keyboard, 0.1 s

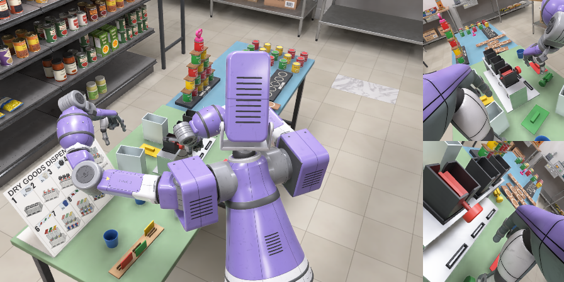R -46 1113 1271, 12 99 -2, 24 -1 97, 38, tips 15 10 124, 15 83 125, 7 43 74, -10 41 66. L -341 937 1176, 26 96 -14, -50 0 -87, 55, tips 15 1 124, 15 -94 125, 6 -43 74, -10 -40 66. Base. Camera 1248, 2 63 78, 100 -3 0

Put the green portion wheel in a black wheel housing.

R> d8 f15 s8 q1 l2 x1
